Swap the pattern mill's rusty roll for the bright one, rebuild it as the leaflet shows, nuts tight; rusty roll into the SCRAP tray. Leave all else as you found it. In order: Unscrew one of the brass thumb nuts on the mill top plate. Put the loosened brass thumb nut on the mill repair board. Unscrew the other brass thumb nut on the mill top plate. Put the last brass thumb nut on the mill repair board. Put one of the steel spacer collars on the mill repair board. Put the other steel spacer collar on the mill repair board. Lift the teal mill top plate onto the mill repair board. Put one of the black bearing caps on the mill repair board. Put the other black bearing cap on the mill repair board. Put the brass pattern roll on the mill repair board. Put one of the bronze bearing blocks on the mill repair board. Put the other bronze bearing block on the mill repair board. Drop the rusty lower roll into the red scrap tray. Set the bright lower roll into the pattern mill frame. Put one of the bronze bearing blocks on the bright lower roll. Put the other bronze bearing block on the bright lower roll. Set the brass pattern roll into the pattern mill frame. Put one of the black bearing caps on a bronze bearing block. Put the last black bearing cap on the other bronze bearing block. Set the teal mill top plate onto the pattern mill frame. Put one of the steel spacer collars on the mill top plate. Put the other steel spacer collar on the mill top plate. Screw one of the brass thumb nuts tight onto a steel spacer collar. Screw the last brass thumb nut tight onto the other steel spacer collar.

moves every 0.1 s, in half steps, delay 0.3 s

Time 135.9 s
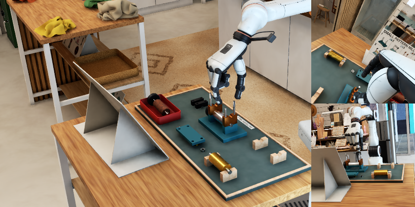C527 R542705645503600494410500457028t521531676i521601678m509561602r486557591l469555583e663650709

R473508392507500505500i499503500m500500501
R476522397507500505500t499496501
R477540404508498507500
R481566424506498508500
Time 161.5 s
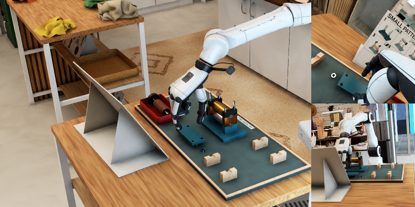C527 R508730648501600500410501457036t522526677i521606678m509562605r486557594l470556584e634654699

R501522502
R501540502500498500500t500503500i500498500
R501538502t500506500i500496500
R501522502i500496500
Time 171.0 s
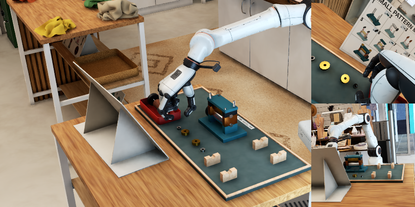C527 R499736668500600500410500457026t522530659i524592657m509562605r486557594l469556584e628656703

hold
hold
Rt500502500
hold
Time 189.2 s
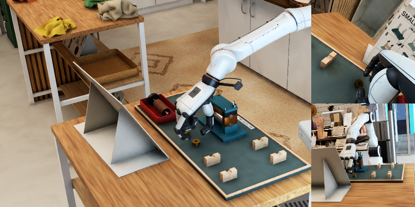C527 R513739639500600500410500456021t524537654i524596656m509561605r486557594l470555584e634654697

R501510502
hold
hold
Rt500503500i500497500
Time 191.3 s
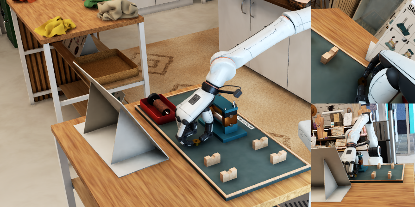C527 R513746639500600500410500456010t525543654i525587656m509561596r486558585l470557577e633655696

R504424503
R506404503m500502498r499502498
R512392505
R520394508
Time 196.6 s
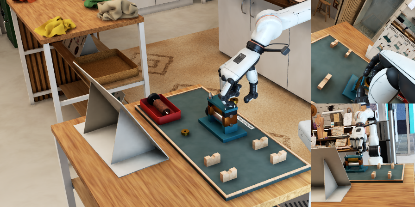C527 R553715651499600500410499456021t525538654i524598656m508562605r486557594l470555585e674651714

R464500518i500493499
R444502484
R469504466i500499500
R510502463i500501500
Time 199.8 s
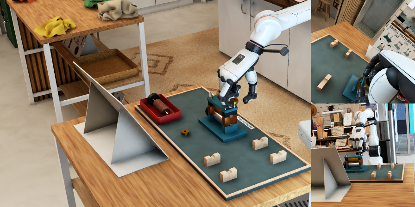C527 R552716650500600500410500456020t524537655i524596657m508562605r486557594l470555585e673651714

R483502549i500495498
R464502518i500494498
R444502484
R469504466i500499500
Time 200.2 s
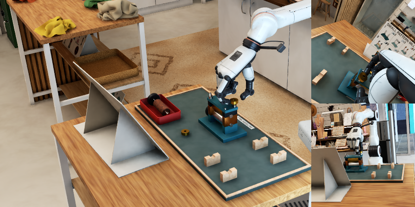C527 R550715657500600500410500456022t524537655i523600658m508562605r486557594l470555585e674651713

R510502463i500501500
R525498458
R523500457t505503499
R539502484t506506498
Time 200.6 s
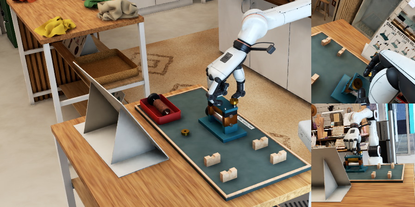C527 R543716654501600500410501456022t521535655i524596656m508562605r486557594l470555585e667650710

R558502520t504506498
R534500539t500502500
R493500542t499500500
R477502548t498499501
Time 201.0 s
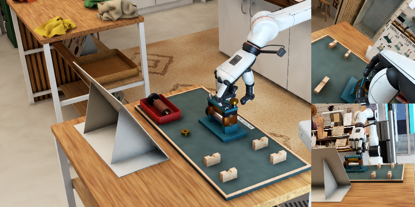C527 R550716649500600500410500456021t525537654i524597656m508562605r486557594l470555585e670650712

R481502550i500494499
R464502518i500494499
R444502484
R468504465i500499500
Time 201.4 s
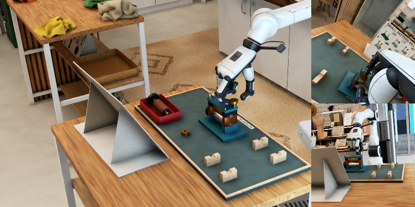C527 R550716657500600500410500456022t524537655i524600657m508562605r486557594l470555585e675651713

R510500463i500501500
R525498458
R523500457t505504499
R539502484t506507498
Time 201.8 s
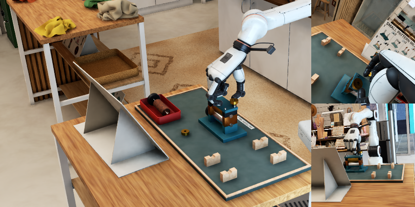C527 R543716654501600500410501456023t520535655i524596656m508562605r486557594l470555585e667650710

R558502520t504507498
R534498539t500502499
R494498541t499499500
R477502548t498498501
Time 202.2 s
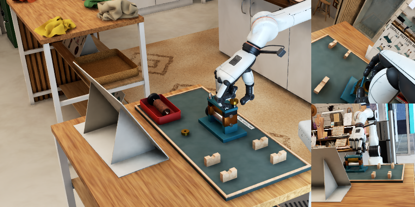C527 R550716649500600500410500456021t525537654i524597656m508562605r486557594l470555585e670650712

R481502550i500494499
R464502518i500493498
R445502481i500496499
R470504464i500499500
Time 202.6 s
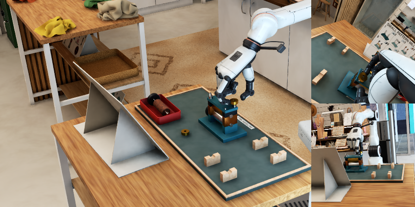C527 R550716657500600500410500456022t524537655i524600657m508562605r486557594l470555585e675651713

R510502463i500501501
R525498458i500501500
R523500457t505504499
R539502484t506507499
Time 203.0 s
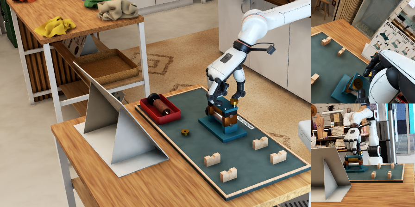C527 R543716654501600500410501456023t520534655i524595656m508562605r486557594l470555585e667650710

R558502520t504507498
R534498539t500502499
R493498542t499499500
R478502550t498498500
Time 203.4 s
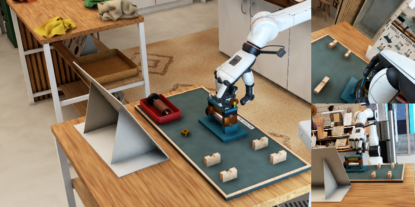C527 R550716649500600500410500456020t525537655i524596656m508562605r486557594l470555585e670650712

R486502548i500494499
R490502507t499499500
R488502468i500495499
R491502466i500497499
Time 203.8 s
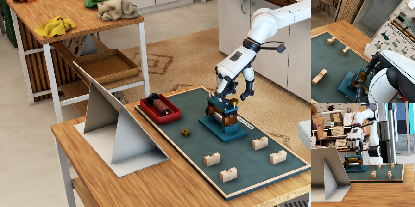C527 R550716657500600500410500456022t524537654i524600657m508562605r486557594l470555585e675651713

Ri500499499
R501500502i500501500
hold
R502502499
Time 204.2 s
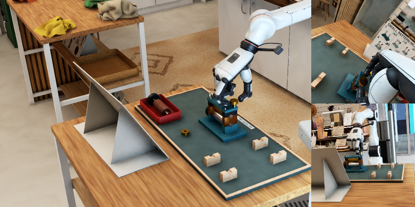C527 R548716653500600500410500456020t524537654i524595656m508562605r486557594l470555585e671650712

R510502484
R521500471
R531500486
R533502512
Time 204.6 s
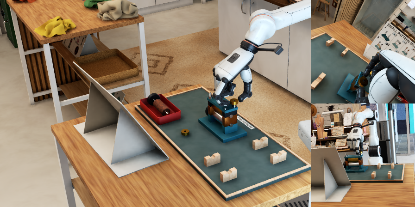C527 R548716653500600500410500456021t524537654i524596656m508562605r486557594l470555585e671650712

R510500528
R484500538
R476502549
R481502550
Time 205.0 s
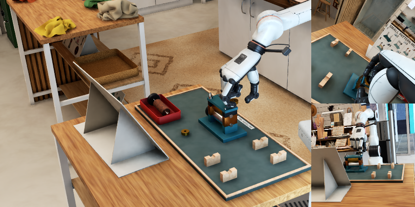C527 R554716651500600500410500456022t524537654i524597657m508562605r486557594l470555585e675651714

R464502518i500494498
R444502484i500497499
R468504465i500499500
R510500463i500501500
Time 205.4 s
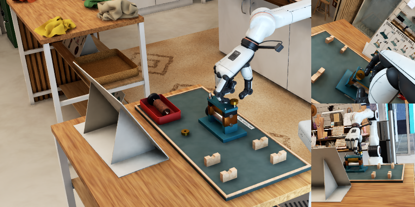C527 R549716659500600500410500456021t524537654i524597657m508562605r486557594l470555585e674651713

R525498458
R523500457t505504500
R539500484t506507499
R558502520
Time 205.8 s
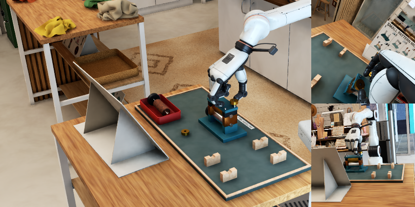C527 R545716652501600500410501456025t520532655i524596656m508562605r486557594l470555585e667650710

R534500539t500502499
R493500542t499499500
R476502549
R483502549i500494499
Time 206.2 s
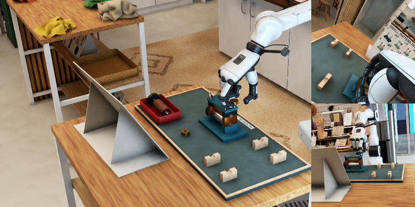C527 R553716651499600500410499456020t525538655i524598656m508562605r486557594l470555585e674651714

R464502518i500494499
R443500482
R468504465i499500500
R510502463i500501500
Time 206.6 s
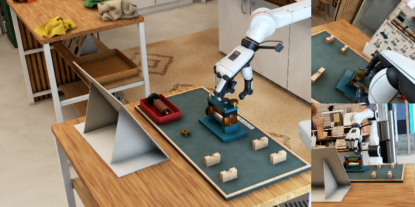C527 R549716659500600500410500456021t524537655i524597656m508562605r486557594l470555585e675651713

R525498458
R523500457
R539502484t505506499
R558502520t503507498
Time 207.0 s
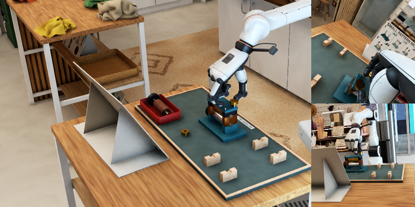C527 R545716652501600500410501456025t520532655i524596656m508562605r486557594l470555585e667650710

R533500537t501502499
R492500540t499499500
R477502548
R481502550i499495499
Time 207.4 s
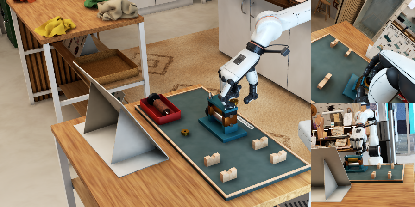C527 R553716651499600500410499456020t525538654i524598657m508562605r486557594l470555585e674651714

R464500521i500493499
R443500482i500497499
R468504465i500499500
R510502463i500501500
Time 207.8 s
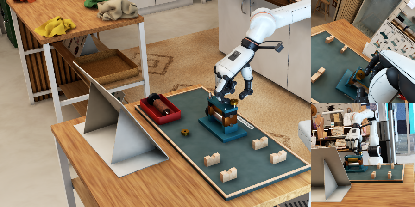C527 R549716659500600500410500456021t524537654i524597656m508562605r486557594l470555585e675651713

R526498459
R520500456
R517502489t508505499
R516502526t510508498
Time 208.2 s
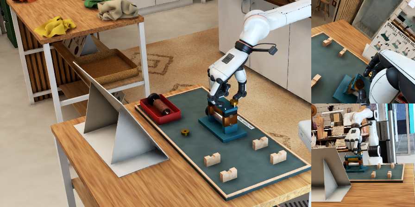C527 R544716653501600500410501456024t518534655i524596656m508562605r486557594l470555585e667650710

R510500533
Rt501502500
Rt498499500
Rt497498500
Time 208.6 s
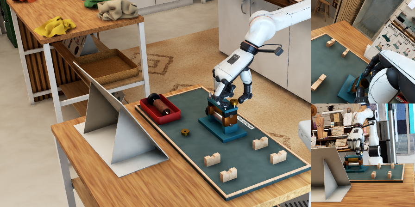C527 R548716652500600500410500456020t526538654i524596656m508562605r486557594l470555585e670650712

R503502501500496500500t498501500i500497500
R501502502500478500500i500498499r500500499
R500502504500458500500t500507499i501493498m501500497r500500497l500501497
R499500503500448500500t500501500i500498500m501500500r499500500l501500500
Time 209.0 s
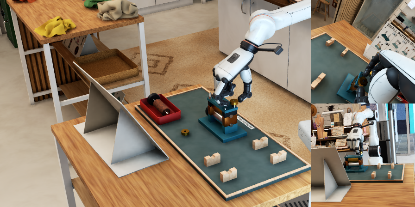C527 R548716653500600500410500456020t525537654i524596656m508562605r486557594l470555585e671650712

R500498500498444501500t500504499i500495499m500500498r500500498l500500498
R500500500498446501500t500497501i500501501m500500502r500500502l500500502
R499500503497466499500t500498501i500502501l500500501
hold
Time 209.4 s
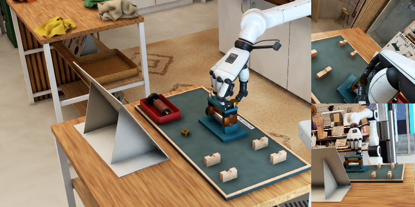C527 R548716653500600501428501430014t524541654i524592656m509561604r486557593l470555584e668650710

hold
Rt500504500i500497500
Rt500506500i500495500
Ri500495500
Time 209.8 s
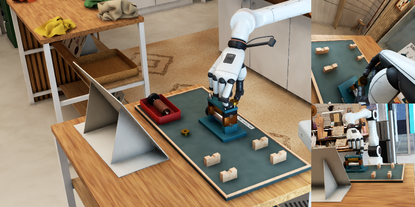C527 R547716653500600500444500417016t524540655i525593657m509561605r486557594l470555585e662650708

Rt500499500i500499500
Rt501504497i501495497m500500498r500500498l501500498
Rt501510495i502490495m500500495r500500496l501500496
R502500504500504500500t502514494i503486493r500500496
R504500503500524500500i502487494m500500495r500500496l501501496
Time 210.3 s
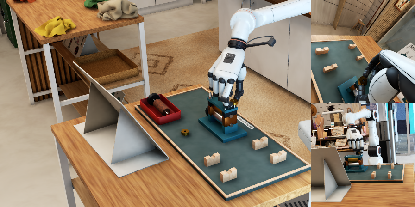C527 R547716653500600500444500417012t524542655i524591657m509561605r486557594l470555584e662650708

R504500503500546500500t501514495i502486494m500500495r500500496l501501496
R505500502500556500500t502514495i502487495r500500496
R505500502501556502500m500500496r500501496l500501497
R504500503503552501500t505514495m500500496r499501496l500501497
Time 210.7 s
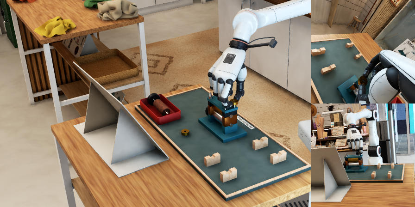C527 R547717653501600500434500425009t523544654i525588655m509562599r486557589l470556579e664650709

R504500503503552501500
R504500503501554502500m500501496r499501497l500501497
R504502503501556502500
R505502504502560499500t507513494m500502498r500502498l500501498
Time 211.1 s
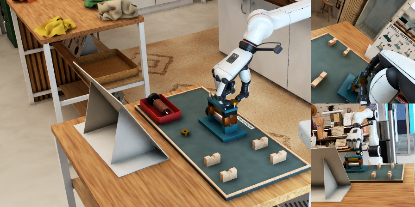C527 R548716653501600500410501457008t521545654i525587655m509562593r486558583l470558575e670650712

R504502503502556499500
R504502503503532501500m500501499r500502498l500501499
hold
R501500502
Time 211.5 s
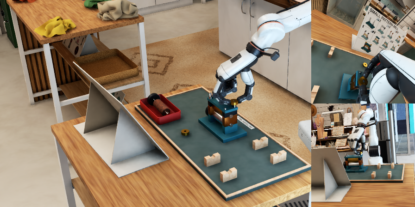C527 R548716653501600499400501498009t521545654i525588655m509563590r486559581l469559573e670650713

hold
R502500504500502500500t505509497i501492497
Rt501502499i500498499
Rt500499500i500501500
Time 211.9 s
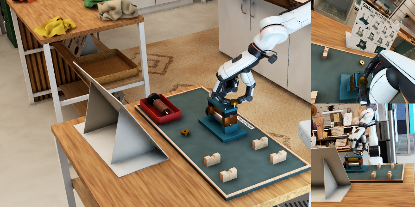C527 R548716653500600500400500506010t521545654i525587655m509564589r486560579l469560572e669650713

Rt500499500i500501500
Rt501499500i500502500
R503500501t501498500i500502500
hold
hold
